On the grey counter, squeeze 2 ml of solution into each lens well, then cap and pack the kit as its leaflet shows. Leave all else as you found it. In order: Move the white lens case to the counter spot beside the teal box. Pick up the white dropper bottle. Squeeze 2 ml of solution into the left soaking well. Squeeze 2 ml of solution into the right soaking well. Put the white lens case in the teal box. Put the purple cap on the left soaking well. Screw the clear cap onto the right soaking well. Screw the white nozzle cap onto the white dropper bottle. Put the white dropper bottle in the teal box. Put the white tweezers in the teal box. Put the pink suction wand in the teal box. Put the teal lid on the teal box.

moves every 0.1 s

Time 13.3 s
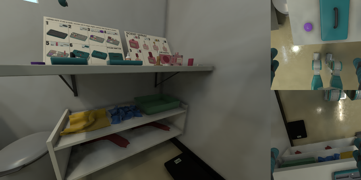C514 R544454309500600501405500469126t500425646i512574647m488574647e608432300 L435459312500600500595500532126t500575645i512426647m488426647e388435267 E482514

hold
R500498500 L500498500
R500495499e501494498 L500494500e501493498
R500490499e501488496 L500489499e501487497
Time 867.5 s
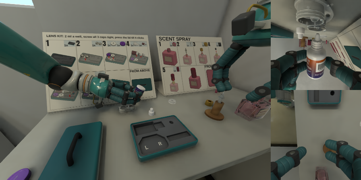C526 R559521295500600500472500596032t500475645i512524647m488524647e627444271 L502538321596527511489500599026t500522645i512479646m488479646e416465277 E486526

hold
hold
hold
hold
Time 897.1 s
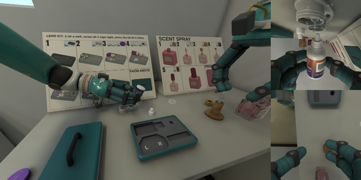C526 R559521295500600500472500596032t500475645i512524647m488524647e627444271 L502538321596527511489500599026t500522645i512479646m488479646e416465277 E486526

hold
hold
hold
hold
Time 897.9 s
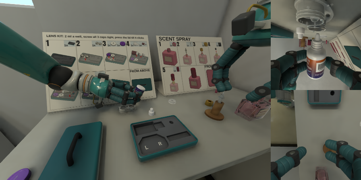C526 R559521295500600500472500596032t500475645i512524647m488524647e627444271 L502538321596527511489500599026t500522645i512479646m488479646e416465277 E486526

hold
hold
hold
hold
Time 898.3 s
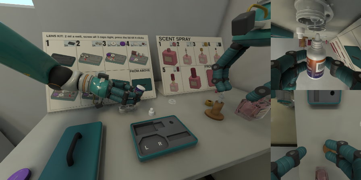C526 R559521295500600500472500596032t500475645i512524647m488524647e627444271 L502538321596527511489500599026t500522645i512479646m488479646e416465277 E486526

hold
hold
hold
hold
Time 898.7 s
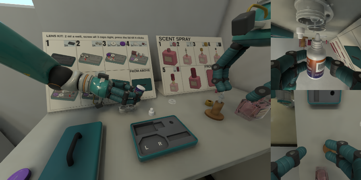C526 R559521295500600500472500596032t500475645i512524647m488524647e627444271 L502538321596527511489500599026t500522645i512479646m488479646e416465277 E486526

hold
hold
hold
hold
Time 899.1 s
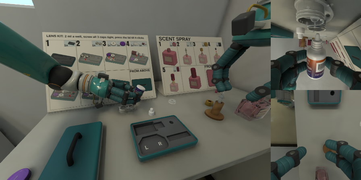C526 R559521295500600500472500596032t500475645i512524647m488524647e627444271 L502538321596527511489500599026t500522645i512479646m488479646e416465277 E486526

hold
hold
hold
hold
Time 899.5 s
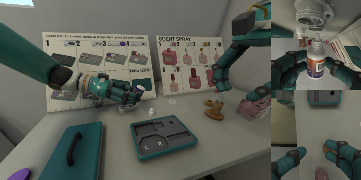C526 R559521295500600500472500596032t500475645i512524647m488524647e627444271 L502538321596527511489500599026t500522645i512479646m488479646e416465277 E486526

hold
hold
hold
hold
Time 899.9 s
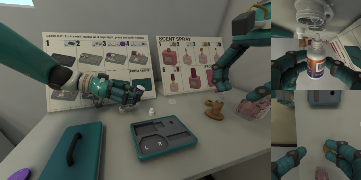C526 R559521295500600500472500596032t500475645i512524647m488524647e627444271 L502538321596527511489500599026t500522645i512479646m488479646e416465277 E486526

hold
hold
hold
hold
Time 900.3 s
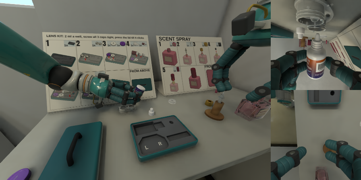C526 R559521295500600500472500596032t500475645i512524647m488524647e627444271 L502538321596527511489500599026t500522645i512479646m488479646e416465277 E486526

hold
hold
hold
hold
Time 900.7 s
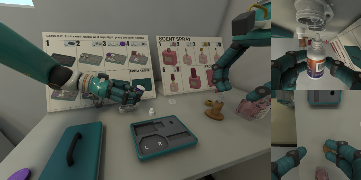C526 R559521295500600500472500596032t500475645i512524647m488524647e627444271 L502538321596527511489500599026t500522645i512479646m488479646e416465277 E486526

Lt500487495m500509497
hold
hold
hold
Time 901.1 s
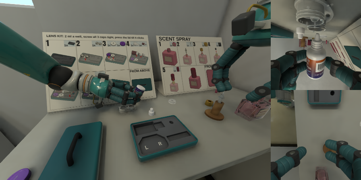C526 R559521295500600500472500596032t500475645i512524647m488524647e627444271 L502538321596527511489500599026t500522645i512479646m488479646e416465277 E486526

hold
hold
hold
hold
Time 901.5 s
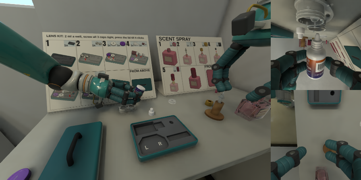C526 R559521295500600500472500596032t500475645i512524647m488524647e627444271 L502538321596527511489500599026t500522645i512479646m488479646e416465277 E486526

hold
hold
hold
hold
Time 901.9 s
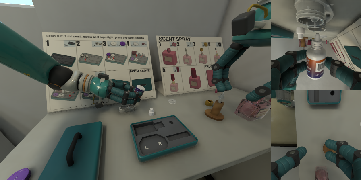C526 R559521295500600500472500596032t500475645i512524647m488524647e627444271 L502538321596527511489500599026t500522645i512479646m488479646e416465277 E486526

hold
hold
hold
hold
